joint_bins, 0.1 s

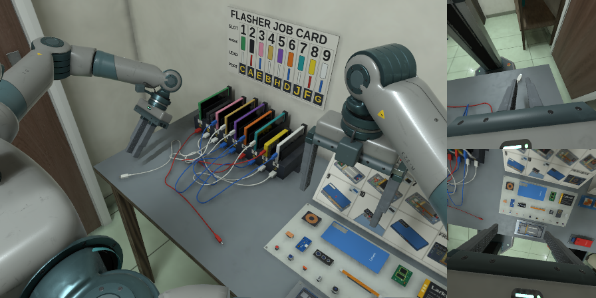R joints 91 57 -61 118 -74 116 -115, 490 -325 287, 0 0 -100, 0 -100 0, 128. L joints 91 44 -110 89 119 -106 -141, 473 328 73, -70 6 -72, 9 100 0, 24. Torso joints 656. Base. Camera 39 -425 756, 59 50 -64, 64 -77 -1

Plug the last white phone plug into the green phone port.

128 128 128 128 128 128 128 255 128 127 126 138 121 129 124 47 128 128 128 128
